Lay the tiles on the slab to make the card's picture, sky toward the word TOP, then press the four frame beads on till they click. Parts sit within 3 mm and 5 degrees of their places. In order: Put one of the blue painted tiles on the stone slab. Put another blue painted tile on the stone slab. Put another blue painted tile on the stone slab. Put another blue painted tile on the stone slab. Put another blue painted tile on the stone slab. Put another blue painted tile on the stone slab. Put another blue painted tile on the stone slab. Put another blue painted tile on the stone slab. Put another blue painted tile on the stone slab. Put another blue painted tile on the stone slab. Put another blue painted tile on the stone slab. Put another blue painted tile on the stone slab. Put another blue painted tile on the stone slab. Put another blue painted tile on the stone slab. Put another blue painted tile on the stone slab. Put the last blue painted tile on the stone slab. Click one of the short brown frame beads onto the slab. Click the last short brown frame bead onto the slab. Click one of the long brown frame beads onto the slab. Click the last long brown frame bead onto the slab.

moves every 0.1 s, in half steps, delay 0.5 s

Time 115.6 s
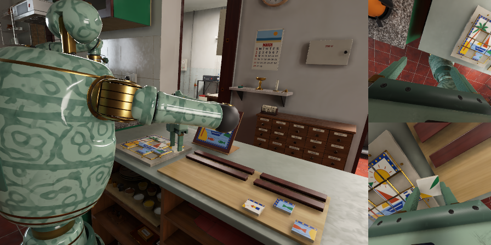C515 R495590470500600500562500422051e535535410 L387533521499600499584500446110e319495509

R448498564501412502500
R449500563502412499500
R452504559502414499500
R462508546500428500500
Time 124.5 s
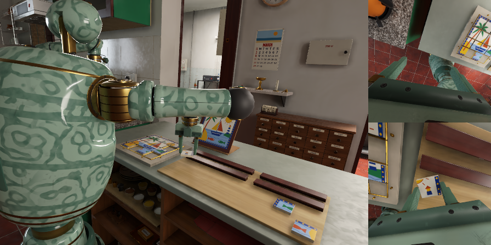C515 R508590459500600498597500478051e539522396 L387533521499600499584500446110e319495509

R482508528503514501500
hold
hold
hold
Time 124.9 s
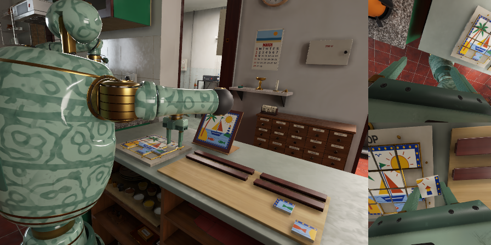C515 R493590481500600498585499447051e530525421 L387533521499600499584500446110e319495509

R499518498
R499532498
R499530498
R500516500502500499510
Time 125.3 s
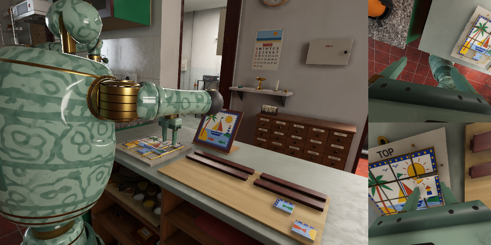C515 R487592489500600499577500437051e526527428 L387533521499600499584500446110e319495509

R499506498500500500508
R499502498
R500500500
hold
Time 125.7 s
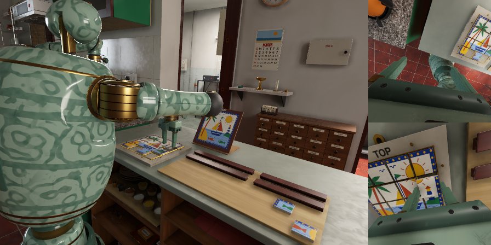C515 R487596488499600499577500437051e526530428 L387533521499600499584500446110e319495509

hold
R499486498
R504472494499502498500
R523466468500510500500
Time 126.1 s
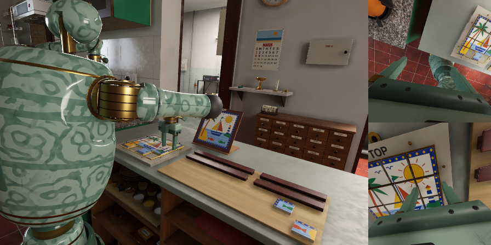C515 R487598488499600499577500437059e526531428 L387533521499600499584500446110e319495509

R547472439500520500500
R565484415500528500500
R576494402500534500500
R578498396500536500500
R580500395500536500500
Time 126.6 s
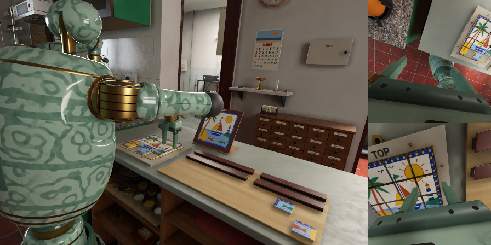C515 R488594487500600499576499436059e526529428 L387533521499600499584500446110e319495509

R581500397498536501500
R582500395498538501500
R580502395498538501500
R581502397497536499500
